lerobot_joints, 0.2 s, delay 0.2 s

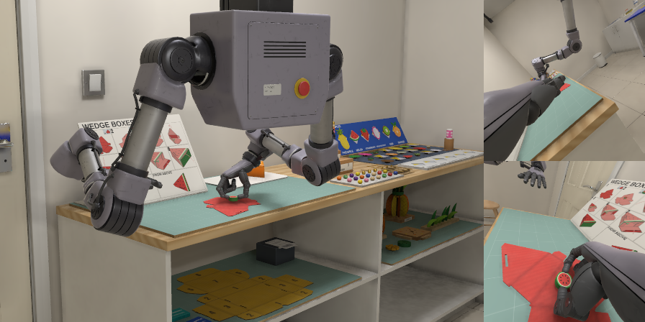R joints 13 20 95 63 -95 -45, 458 -256 821, -22 18 -96, 49 87 5, 14, tips 16 27 108, 23 66 109, 5 45 63, -12 43 55, -28 40 51. L joints -3 22 122 79 -94 -60, 354 164 877, 0 -34 -94, -1 94 -34, 29, tips 56 -104 74, 30 -143 97, 5 -153 102, -20 -145 98, -44 -122 85. Torso joints 453. Base. Camera -1188 952 1297, 79 -59 -17, -60 -80 0
{"right_j1.pos": 13.4, "right_j2.pos": 20.2, "right_j3.pos": 95.1, "right_j4.pos": 62.5, "right_j5.pos": -95.2, "right_j6.pos": -44.6, "right_grip.pos": 14, "right_thumb_x.pos": 15.7, "right_thumb_y.pos": 26.5, "right_thumb_z.pos": 108.0, "right_index_x.pos": 22.6, "right_index_y.pos": 66.0, "right_index_z.pos": 109.4, "right_middle_x.pos": 5.0, "right_middle_y.pos": 44.9, "right_middle_z.pos": 63.0, "right_ring_x.pos": -11.8, "right_ring_y.pos": 42.9, "right_ring_z.pos": 55.3, "right_little_x.pos": -27.7, "right_little_y.pos": 39.9, "right_little_z.pos": 50.7, "left_j1.pos": -3.0, "left_j2.pos": 21.7, "left_j3.pos": 122.5, "left_j4.pos": 79.4, "left_j5.pos": -94.3, "left_j6.pos": -60.4, "left_grip.pos": 30, "left_thumb_x.pos": 55.7, "left_thumb_y.pos": -103.7, "left_thumb_z.pos": 74.2, "left_index_x.pos": 30.2, "left_index_y.pos": -142.8, "left_index_z.pos": 97.1, "left_middle_x.pos": 5.0, "left_middle_y.pos": -153.1, "left_middle_z.pos": 101.7, "left_ring_x.pos": -20.1, "left_ring_y.pos": -144.7, "left_ring_z.pos": 97.6, "left_little_x.pos": -44.3, "left_little_y.pos": -122.4, "left_little_z.pos": 85.4, "t1.pos": 453.3, "forward.pos": 0.0, "left.pos": 0.0, "turn_left.pos": 0.0}

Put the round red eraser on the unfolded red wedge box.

{"right_j1.pos": 13.1, "right_j2.pos": 19.5, "right_j3.pos": 93.8, "right_j4.pos": 61.6, "right_j5.pos": -94.4, "right_j6.pos": -46.1, "right_grip.pos": 11, "right_thumb_x.pos": 15.7, "right_thumb_y.pos": 27.5, "right_thumb_z.pos": 108.0, "right_index_x.pos": 22.6, "right_index_y.pos": 65.0, "right_index_z.pos": 109.4, "right_middle_x.pos": 5.0, "right_middle_y.pos": 44.9, "right_middle_z.pos": 62.9, "right_ring_x.pos": -11.7, "right_ring_y.pos": 43.0, "right_ring_z.pos": 55.2, "right_little_x.pos": -27.5, "right_little_y.pos": 40.0, "right_little_z.pos": 50.6, "left_j1.pos": -2.9, "left_j2.pos": 21.8, "left_j3.pos": 122.4, "left_j4.pos": 79.4, "left_j5.pos": -94.3, "left_j6.pos": -60.4, "left_grip.pos": 30, "left_thumb_x.pos": 55.7, "left_thumb_y.pos": -103.7, "left_thumb_z.pos": 74.2, "left_index_x.pos": 30.3, "left_index_y.pos": -142.6, "left_index_z.pos": 97.0, "left_middle_x.pos": 5.0, "left_middle_y.pos": -154.0, "left_middle_z.pos": 101.1, "left_ring_x.pos": -20.1, "left_ring_y.pos": -144.5, "left_ring_z.pos": 98.1, "left_little_x.pos": -44.4, "left_little_y.pos": -122.4, "left_little_z.pos": 85.4, "t1.pos": 453.4, "forward.pos": 0.0, "left.pos": 0.0, "turn_left.pos": 0.0}
